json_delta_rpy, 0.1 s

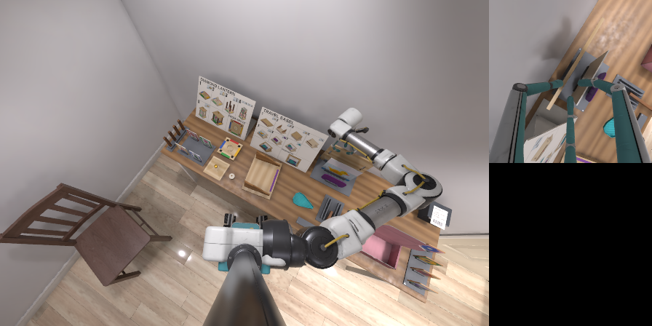R 530 -535 238, -5 -34 -94, -91 40 -10, 36, tips 0 -24 199, 22 12 200, -22 12 200. Base. Camera 31 -8 1234, 36 3 -93, 6 -100 -1

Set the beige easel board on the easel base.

{"arm": {"position": {"x": 0.3, "y": -0.9, "z": 0.8}}}
